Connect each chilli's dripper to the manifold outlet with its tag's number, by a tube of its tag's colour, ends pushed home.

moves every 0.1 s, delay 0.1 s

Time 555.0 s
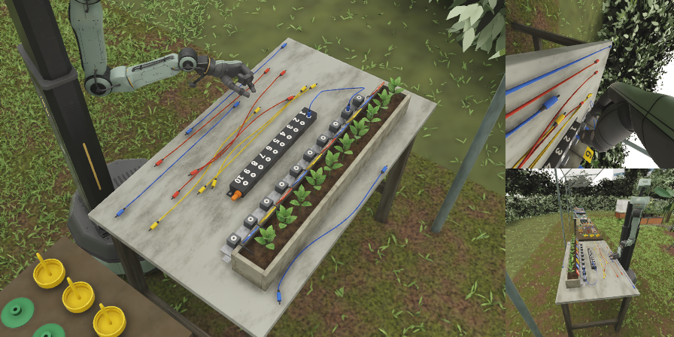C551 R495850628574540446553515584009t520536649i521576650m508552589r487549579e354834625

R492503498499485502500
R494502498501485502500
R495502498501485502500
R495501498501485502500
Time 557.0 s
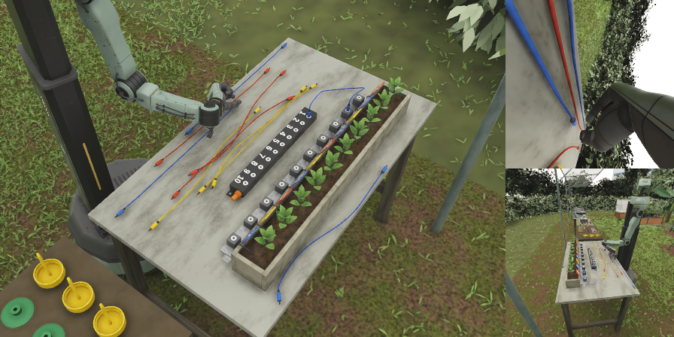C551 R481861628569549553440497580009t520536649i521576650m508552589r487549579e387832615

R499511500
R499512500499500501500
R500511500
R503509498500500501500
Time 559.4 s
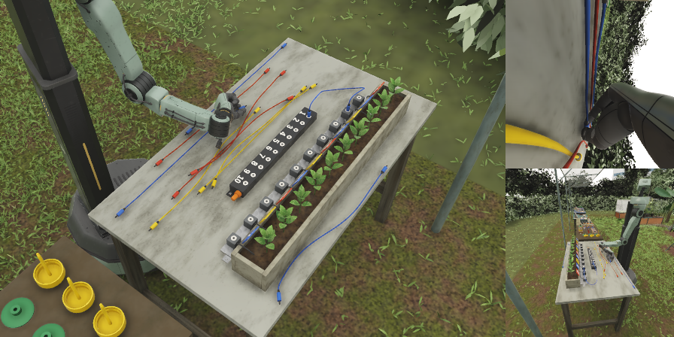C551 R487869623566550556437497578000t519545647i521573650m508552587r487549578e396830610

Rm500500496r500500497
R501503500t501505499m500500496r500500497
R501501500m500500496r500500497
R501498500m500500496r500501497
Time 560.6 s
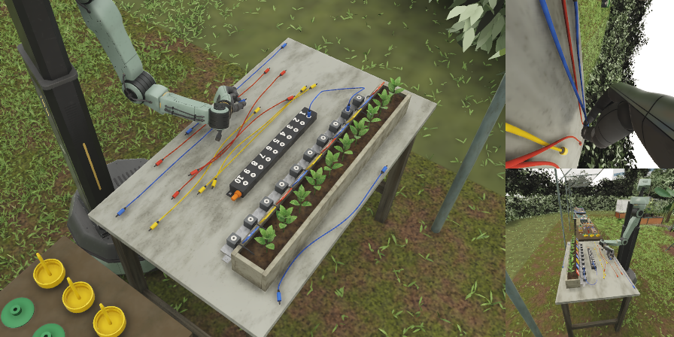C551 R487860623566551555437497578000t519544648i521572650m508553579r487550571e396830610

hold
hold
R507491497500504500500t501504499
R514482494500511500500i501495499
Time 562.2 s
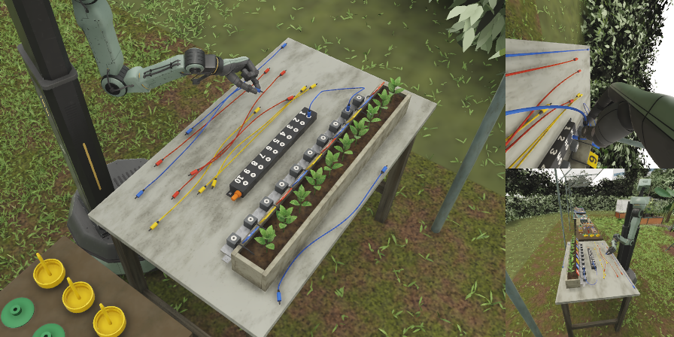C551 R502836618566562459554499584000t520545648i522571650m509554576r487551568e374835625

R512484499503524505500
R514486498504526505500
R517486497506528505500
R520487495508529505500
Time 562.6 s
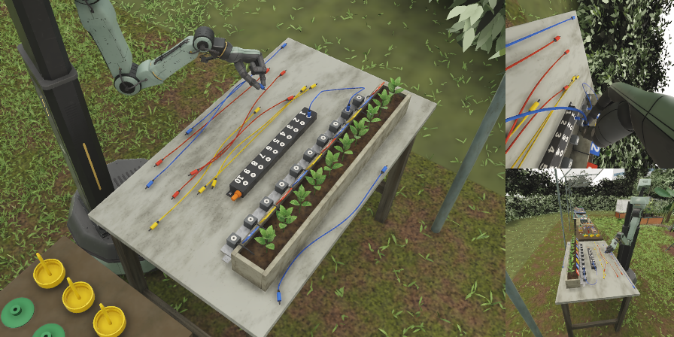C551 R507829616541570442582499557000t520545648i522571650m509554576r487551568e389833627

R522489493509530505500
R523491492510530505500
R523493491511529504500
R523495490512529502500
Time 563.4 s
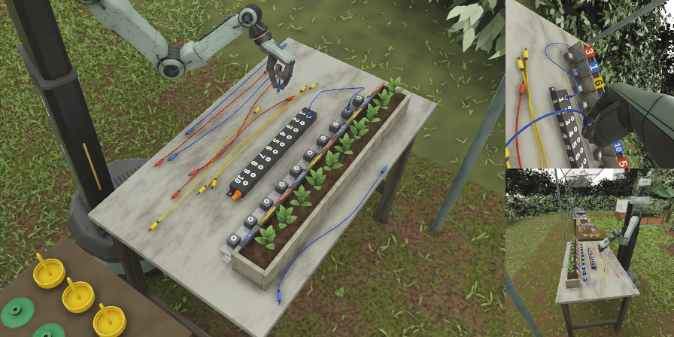C551 R524825608487592462596501471000t520545648i522571650m509554576r487551568e428815630

R520498488514527494500
R519499488514527492500
R517501488513527490500
R516503488512527488500
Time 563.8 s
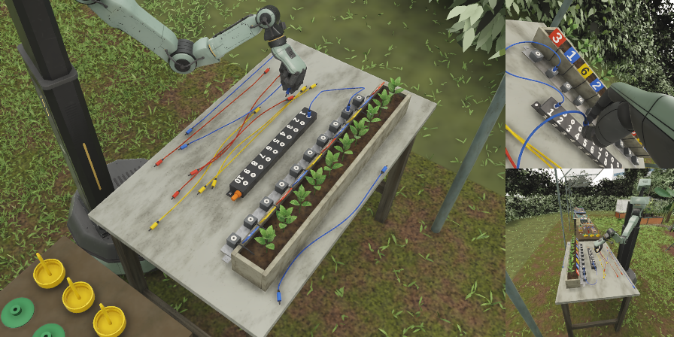C551 R534826603489599491572502430000t520545648i522571650m509554576r487551568e438807626

R516505489512526487500
R514508490511525485500
R512511491509525484500
R509515493508525483500
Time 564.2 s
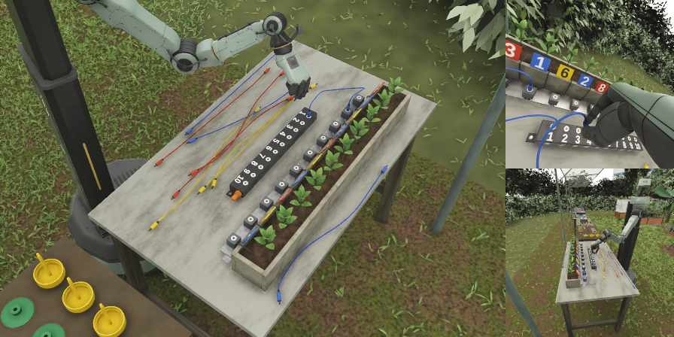C551 R540829599508599506544502410000t520545648i522571650m509554576r487551568e439806624

R507517496507525482500
R504520498505525481500
R501522499503525480500
R499524500502523482500
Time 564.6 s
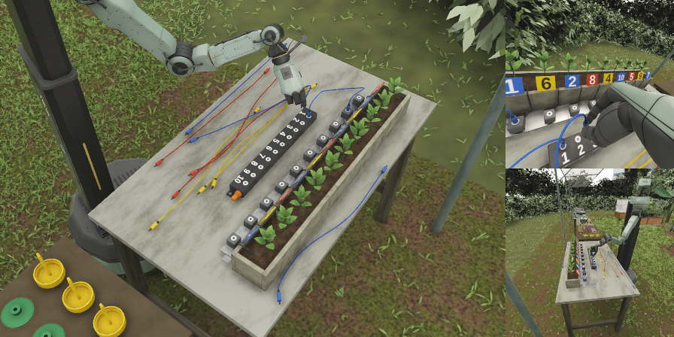C551 R544839598542591504504503400000t520545648i522571650m509554576r487551568e433812625

R499528501501518485500
R499530501500512489500t502508498i501492498r500501499
R499529501499506495500t501504499i500496499
R500521501m500500501r500500501
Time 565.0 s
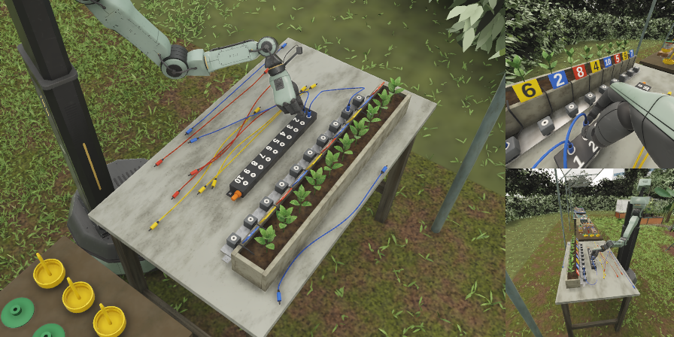C551 R544851598554584497489503401000t520545648i521572650m509554576r487552567e428815628

R500510500m500500502r500499502
hold
hold
hold
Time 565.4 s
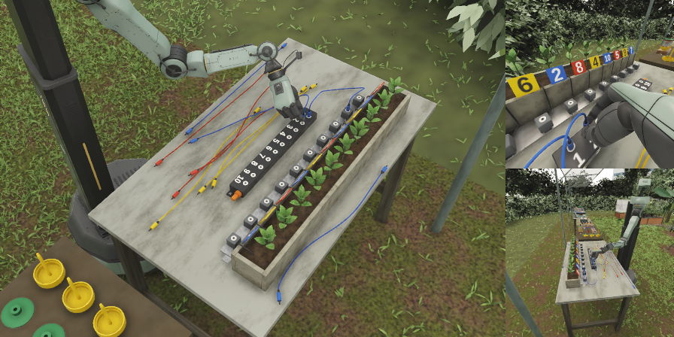C551 R544852598554584497489503401000t520545648i521572650m509554578r487551569e428816628

R500500500
hold
hold
hold
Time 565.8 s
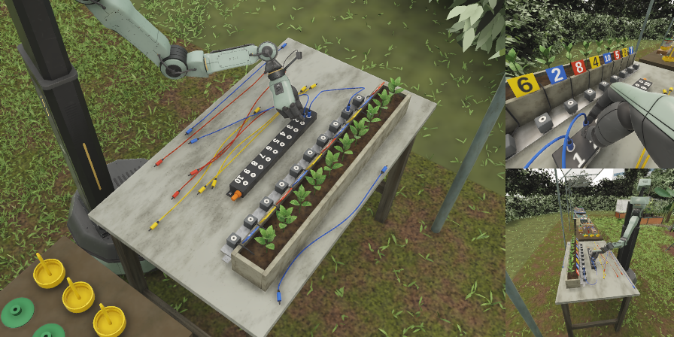C551 R544852598554584497489503401000t520545648i521572650m509554578r487551569e428816628

hold
hold
hold
hold
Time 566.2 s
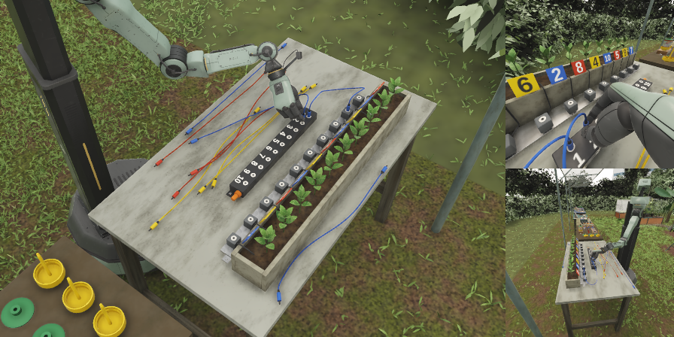C551 R544852598554584497489503401000t520545648i521572650m509554578r487551569e428816628

hold
hold
hold
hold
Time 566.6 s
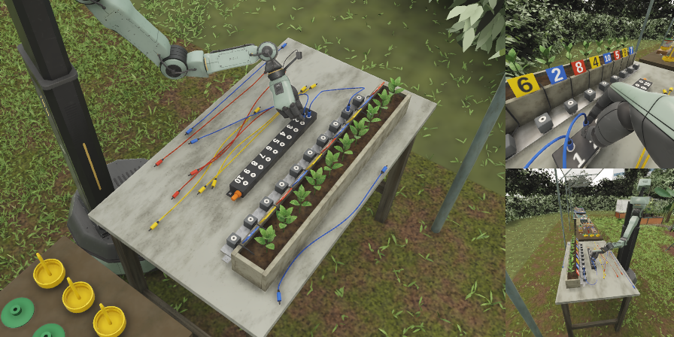C551 R544852598554584497489503401000t520545648i521572650m509554578r487551569e428816628

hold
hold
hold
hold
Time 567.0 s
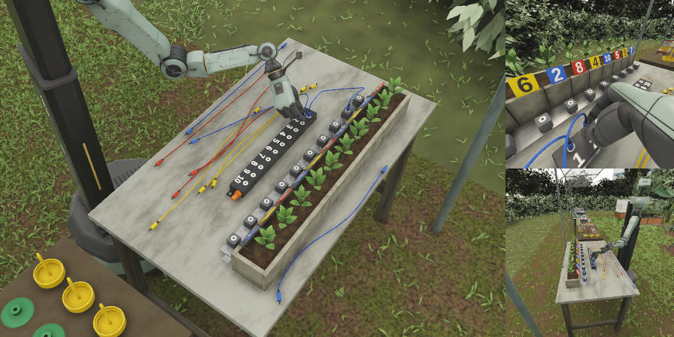C551 R544852598554584497489503401000t520545648i521572650m509554578r487551569e428816628

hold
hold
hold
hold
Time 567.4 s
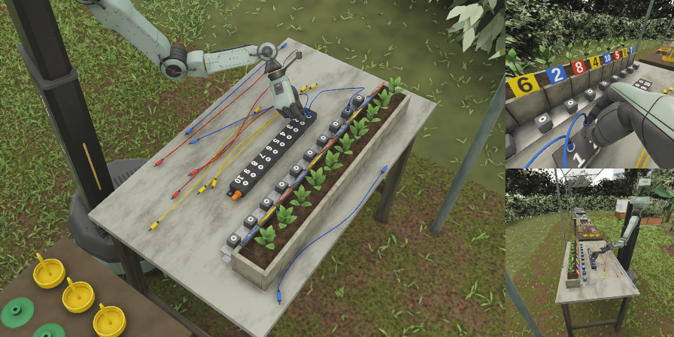C551 R544852598554584497489503401000t520545648i521572650m509554578r487551569e428816628

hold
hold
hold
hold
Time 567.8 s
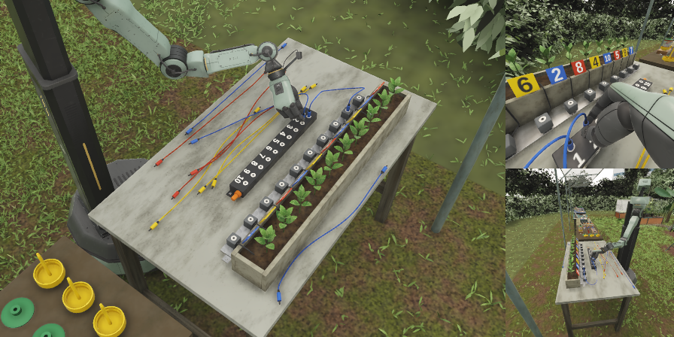C551 R544852598554584497489503401000t520545648i521572650m509554578r487551569e428816628

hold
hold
R499502500500500499500
R499505501499500497500
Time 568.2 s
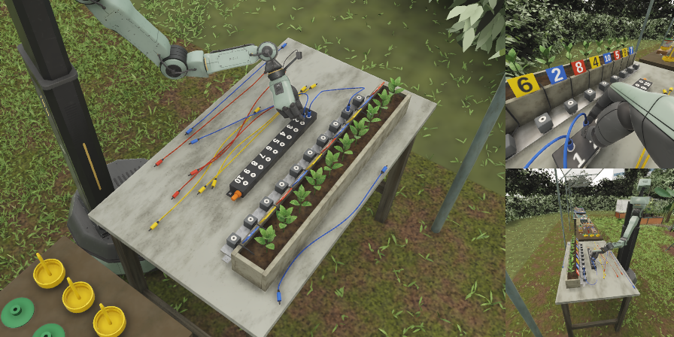C551 R544853598554584496489503401000t520545648i521572650m509554578r487551569e427816628

R499505501
R499504500
R500505500
R500505500
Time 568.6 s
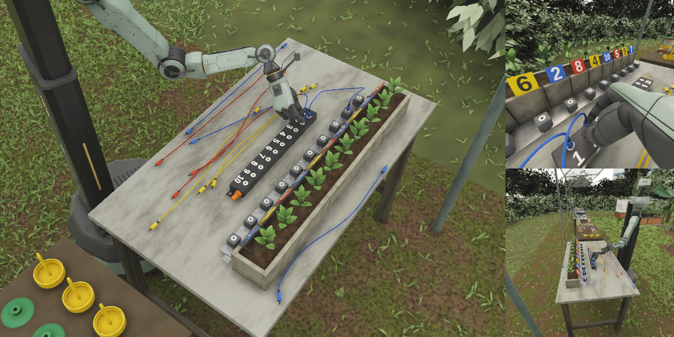C551 R544855598556583496489502401000t520545648i521572650m509554578r487551569e426817628

hold
Rt500507498i501493498
Rt500508497i501492497m500500499r500500499
Rt500509497i501491497
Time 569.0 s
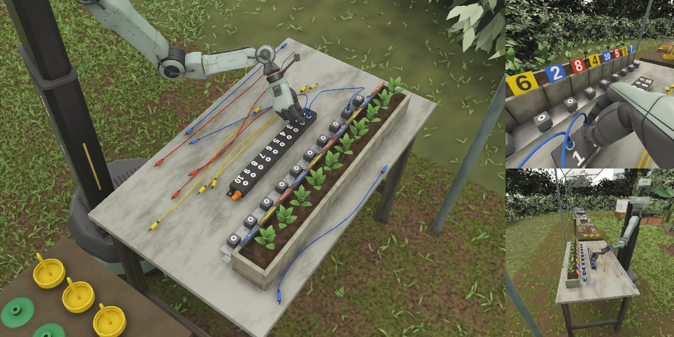C551 R544855598556583496489502401000t520545648i521571650m509554577r487551569e426817628

R500502500t501513496i502488496
R500504500t502517494i503483494
R500506500m500500499r500501499
R499507500
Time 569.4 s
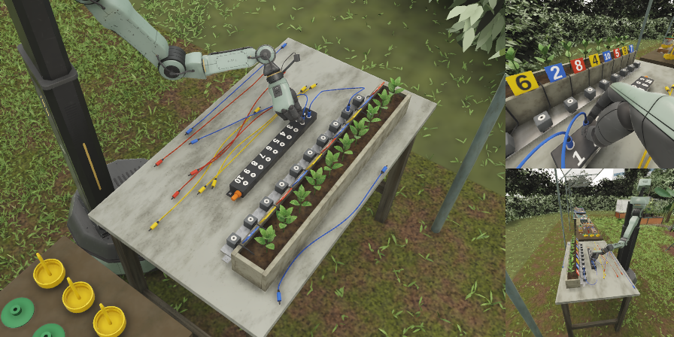C551 R544856598556583496489502401000t520546648i522571650m509554576r487552568e426817628

R499508500
hold
hold
hold
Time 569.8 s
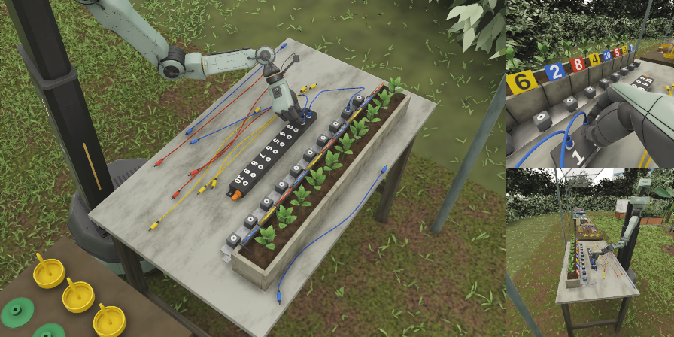C551 R544856598556582496489502401000t520546648i522571650m509554576r487552567e426817628

R500502501
R500500500t501512496i502487496
R501499500t500504499i500495499
Rt501500500i500501500
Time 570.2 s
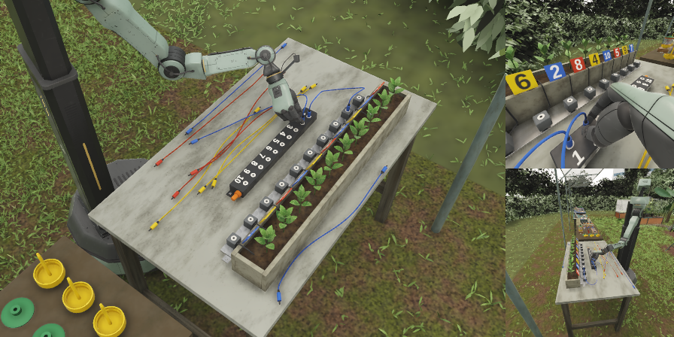C551 R544856598556583496489502401000t520546648i521572650m509554576r487552567e426817628

Rt500499500
Ri500501500
Rt500499500
hold
R501496500500500502500i500500499
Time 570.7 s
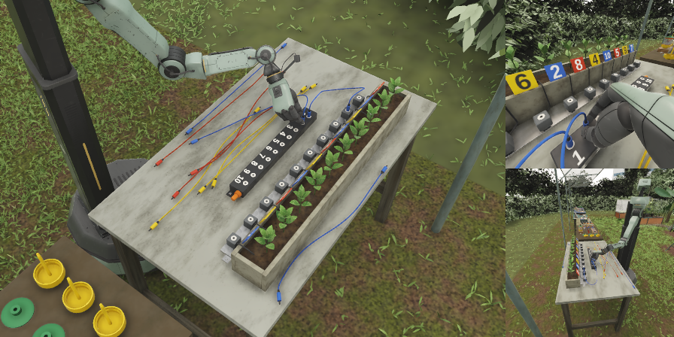C551 R544856598556583496489502401001t520544648i521573650m509554576r487552567e426817628

R503491499499500504500
R504488499499500505500
R503489499499500504500
R502494500499500502500m500500501r500500501
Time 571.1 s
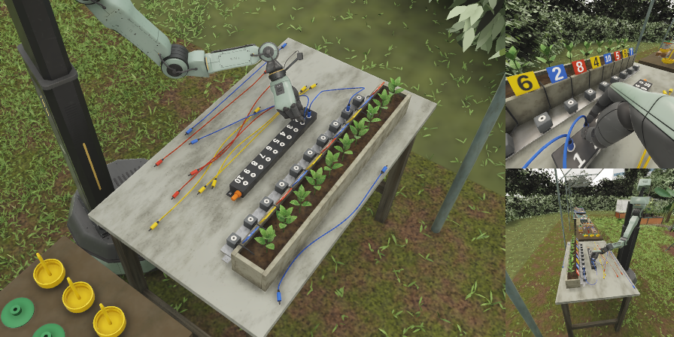C551 R545852598551586495489501401001t520543648i521573649m509554576r487552567e430814628

R501498500500500501500t500497500i500500501m500500502r500498505
Rm499499508r500499506
Rt500500501i500501501m499499513r500497511
Rt500503501i500497500
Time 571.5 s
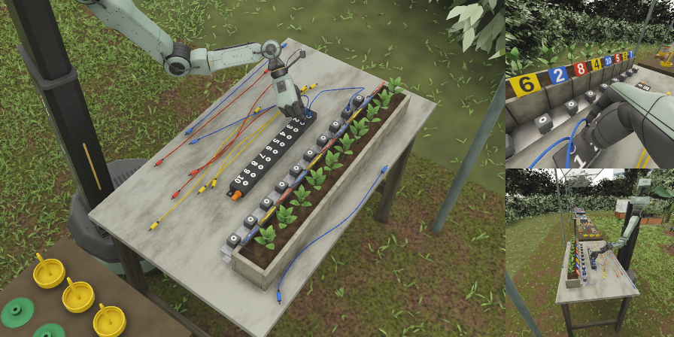C551 R545851598550587495489500401003t520541648i521574650m508553581r487550572e431813628

Ri500494500
Rt500503500
Rt500505498i501495498
Rt499501500i500498500
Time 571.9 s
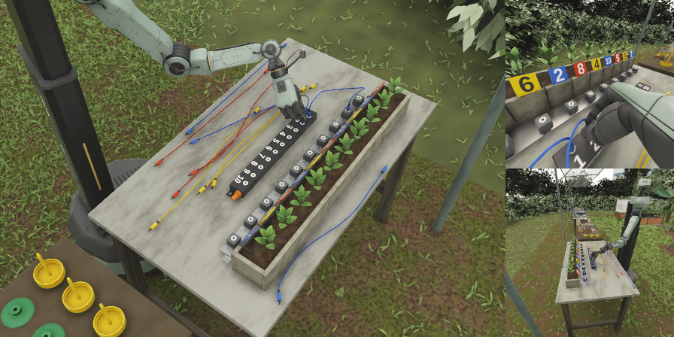C551 R545851597550587495489500401000t520544649i521569651m508553590r487548580e431813628

hold
R499502500t500502499i500497499
R499505501t501507497i501493497m500500497r500500497
R499507501m500500496r500500496
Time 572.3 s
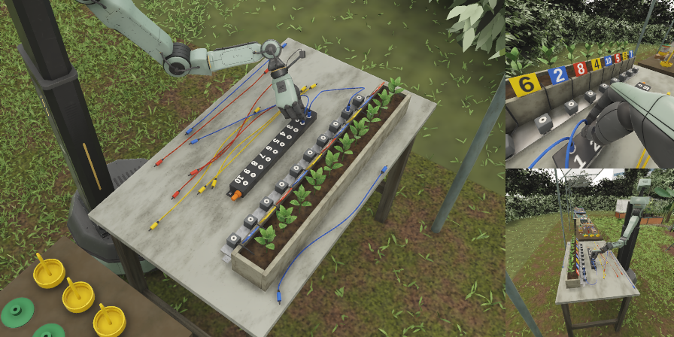C551 R545852597550587495489500401000t520545649i522568650m508553590r487548580e431813628

R499509501t500507498i501494498
R499511501t501511497i502490497m500500496r500500497
R498512501t501516495i503485495m500500496r500500497
R498514500t500513496i501488496r500500497
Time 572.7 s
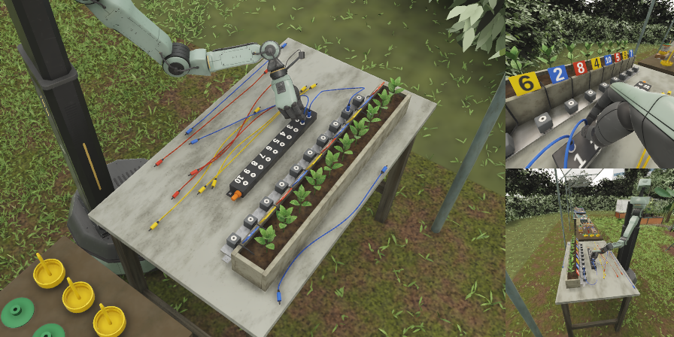C551 R545853598551586495489500401000t521546648i522567650m508553585r487549575e430814628

R498516500t500512497i501489497m500500496r500501497
Rt500511497i501490497m500500496r500501497
Rt500509498i501492498
R500512502t499506498i500494498r500501499
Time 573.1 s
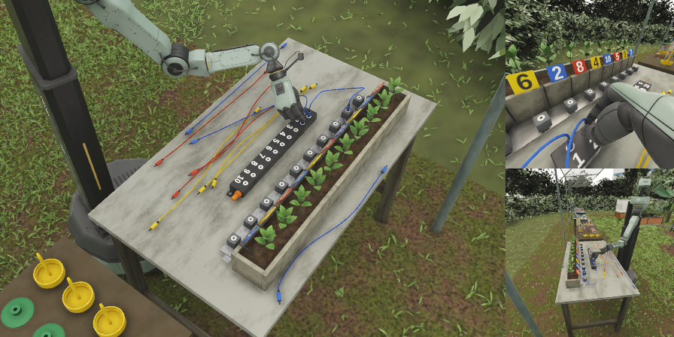C551 R544854598551586494489500401000t521546648i522567650m508553580r487549571e430814628

hold
Ri501494498
R500511501t499504499i501496499m500500501
R501506501m500500502r500500501
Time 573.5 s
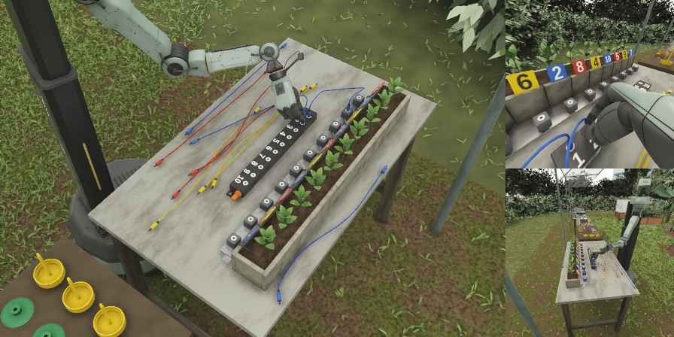C551 R544854598551586494489500401000t521546648i522568650m508553579r487550571e430814628

R502501501i500495499
R502499501
R501499501
Rt500501500i500497499m500500502r500499502
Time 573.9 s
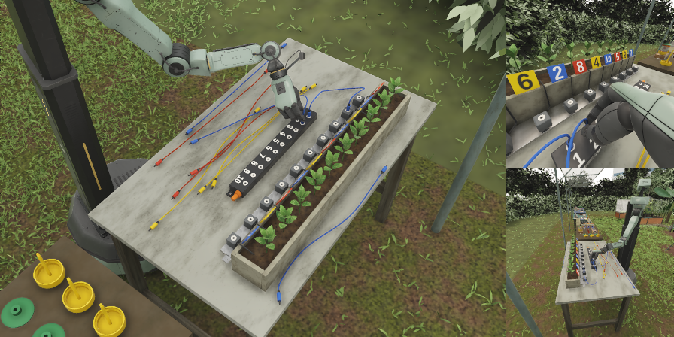C551 R545853598550587495489500401000t520546648i521569651m508553581r487550571e430814628

Rt500496500i500502499m500499506r500498506
Rt500493500i500504499m500500506r500499507
Rt500493500i500505499m500502504r500499506
Rm500500503
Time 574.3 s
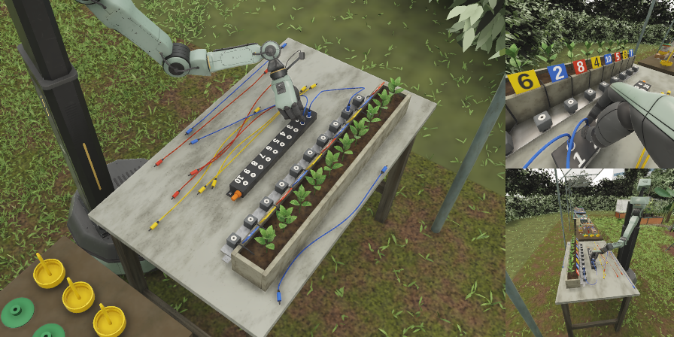C551 R545853598550587495489500401003t519541648i522572650m508553587r487549578e430814628

R498498500m500500502
R490493502t500498500i499502500
R481487506m500500501
R475479514
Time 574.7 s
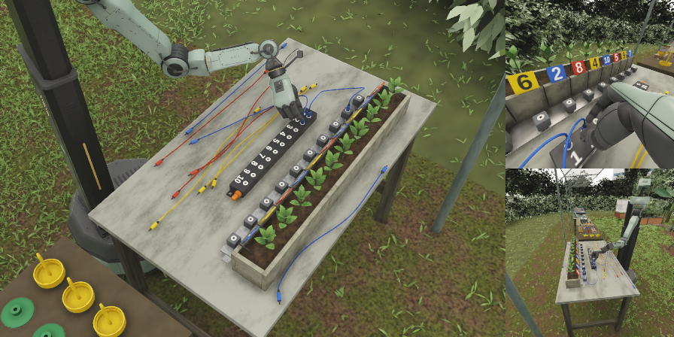C551 R541850599550587495489500401007t519538649i521575650m508553589r487548580e427816629

R472474520500499502500
R468475518500495510500
R464480512500491518500
R461489503499488521500
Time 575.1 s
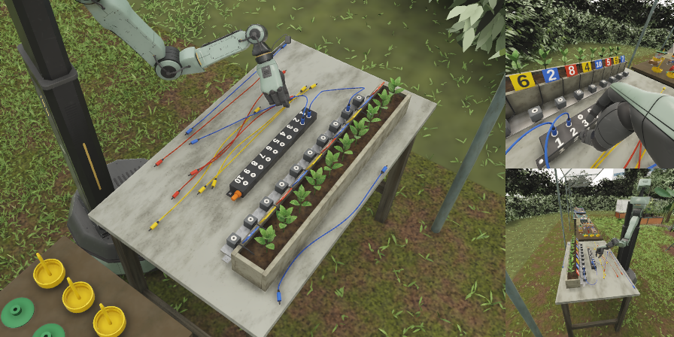C551 R524839607535594499499499400008t519537649i521575650m508553589r487548580e421820631

R458497494498486521500
R457504488496485520500
R458508485494484518500
R458510485492485518500
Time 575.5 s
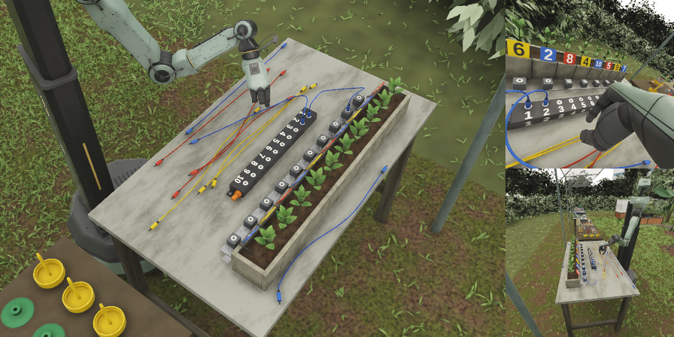C551 R504842601507600496523495403008t519537649i521575650m508553589r487548580e413824628

R458510485491485518500
R459510486489486520500
R459511486488488523500
R460511487487489524500
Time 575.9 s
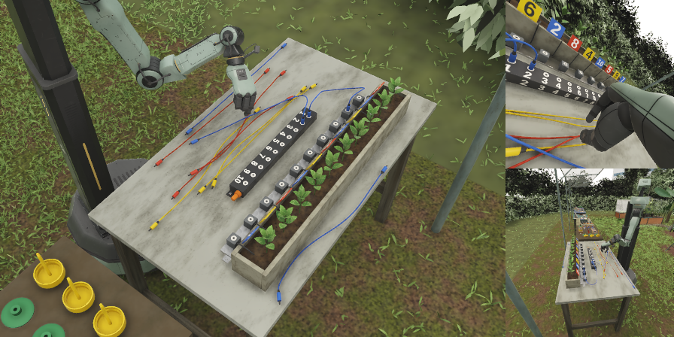C551 R486845595482597481542490410008t519537649i521575650m508553589r487548580e402829628

R460512488486488523500
R459512488486489524500
R458512487486491525500
R459514487485493525500
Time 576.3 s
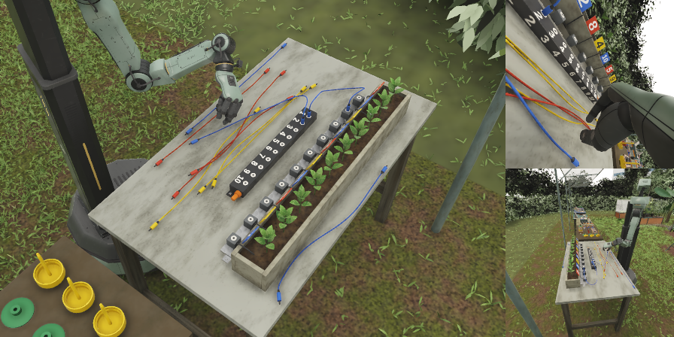C551 R464850588452575454562492422008t519537649i521575650m508553589r487548580e390832628

R461515487486494523500
R465516488488497520500
R469517490491499515500
R479519493495500509500
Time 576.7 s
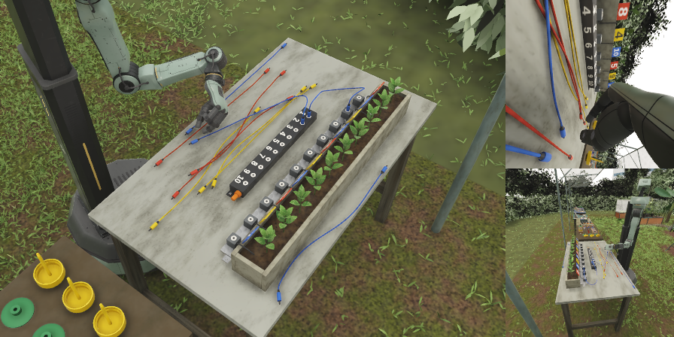C551 R449857582437551441567497425008t519537649i521575650m508553589r487548580e379834627

R489519496
R496512499
hold
hold
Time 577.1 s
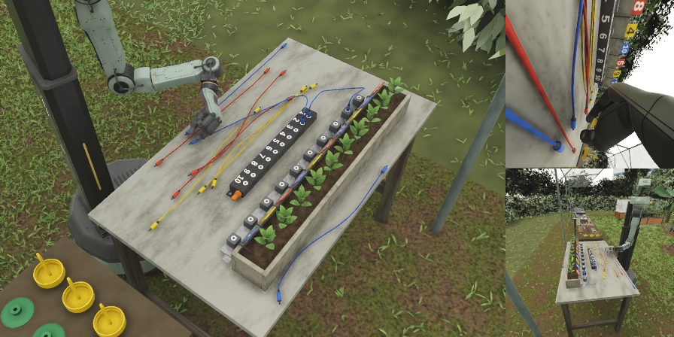C551 R447861582436549441566497425008t519537649i521575650m508553589r487548580e377834627

hold
R500506500
R500512499501501499500
R500514499
R500513500
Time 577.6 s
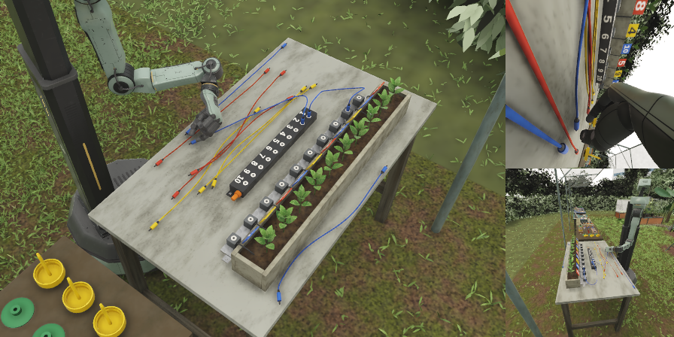C551 R447864581436550442566497425008t519537649i521575650m508553589r487548580e377834627

R500512500
R500509500t500502500
R500506500t500504500i500497501
hold
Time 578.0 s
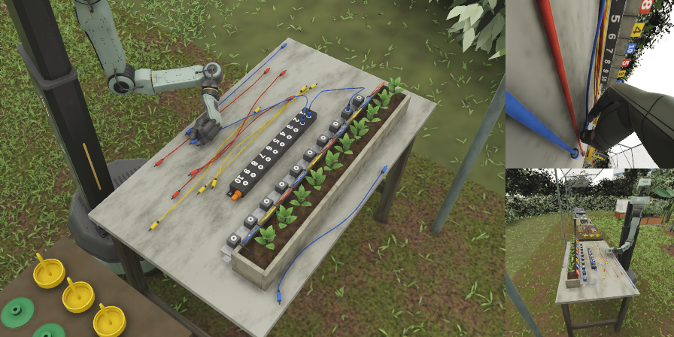C551 R447869581436550442566497425007t519538649i521575650m508553589r487548580e377834627

R500504500t501505500i501496500
Rt501504500i501493500
Rt501504500
Rt501505500i501492499
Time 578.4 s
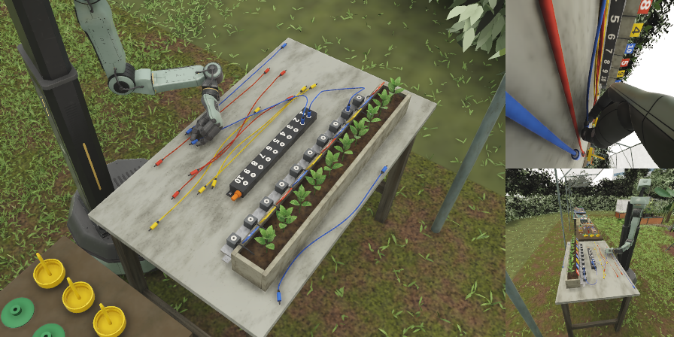C551 R447868582436550442566496425001t519543649i521572652m508553589r487548580e377834627

Rt501501499i501494498
Rt501504498i502491497m500499499r500500499
Rt501508497i502487496m500500496r500500497
Rt501511497i502487496r500500496
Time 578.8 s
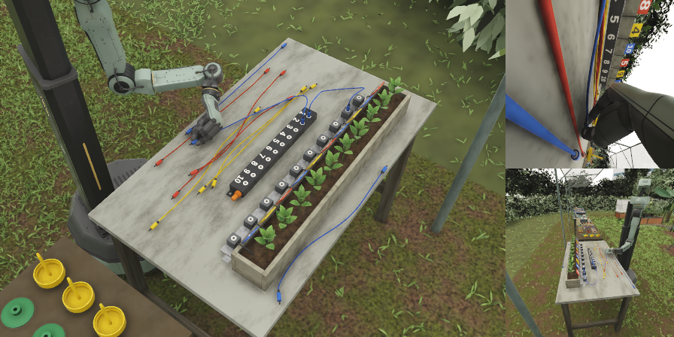C551 R447868581436550442566496425000t519543648i521571651m508553589r487548579e377834627

R498504500i502487496m500500496
R498502500m500500496r500500496
R498500500t501509497m500500496
R498497500m500500496r500500497
